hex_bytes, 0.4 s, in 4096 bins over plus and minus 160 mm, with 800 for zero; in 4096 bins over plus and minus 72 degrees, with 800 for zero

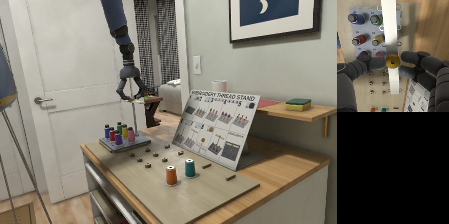R -204 185 1234, 0 100 -1, 84 0 54, 24, tips 0 -24 159, 15 23 160, -15 23 160. Camera 422, -2 21 98, 100 8 0

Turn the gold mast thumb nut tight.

8037FF8048028037FFFBF8008B87AE8007627C180076D7C7
